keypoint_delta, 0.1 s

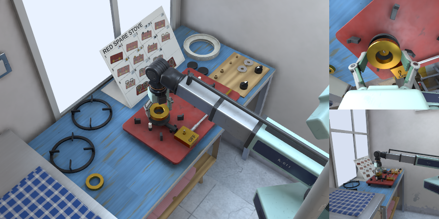R -25 1130 978, 0 100 0, 92 0 39, 82. Base. Camera 1241, 0 75 66, 100 0 0

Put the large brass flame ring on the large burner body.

R501517500509500504491500496 B500500500
